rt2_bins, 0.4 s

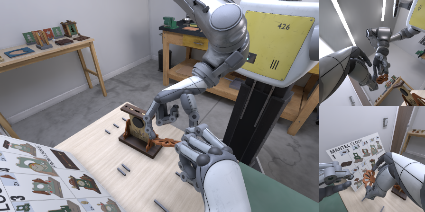R 656 67 260, 45 39 -80, 64 -77 -2, 37, tips 13 16 128, 16 89 131, 7 48 68, -11 46 61. L 667 124 286, -13 -92 -36, 28 31 -91, 19, tips 16 -26 122, 17 -76 123, 7 -47 80, -11 -44 71. Base. Camera 817 249 539, -47 -63 -61, -79 62 -2

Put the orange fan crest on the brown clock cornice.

0 122 132 134 124 124 127 201 128 128 128 128 128 128 128 128 128 128 128 128 129 127 127 127 123 124 208 128 128 128 128 128 128 128 128 128 128 128 128 128 128 128
